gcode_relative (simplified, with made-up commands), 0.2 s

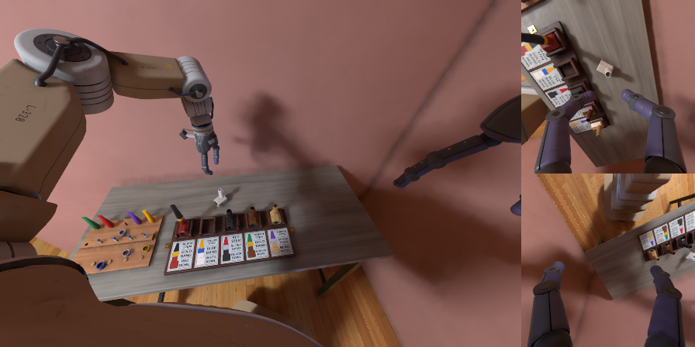R 345 -193 448, 0 0 -100, 0 100 0, 126, tips 0 -74 146, 0 74 147. L 473 353 217, 0 0 -100, 99 16 0, 39, tips 0 28 146, 0 -27 146. Base. Head 20 45. Camera 93 29 651, 66 24 -71, 34 -94 0

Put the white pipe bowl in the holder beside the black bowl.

T2 G91 G1 X-0.2 Y0.2 Z-3.7 A0.0 B0.0 C0.0 S39.1
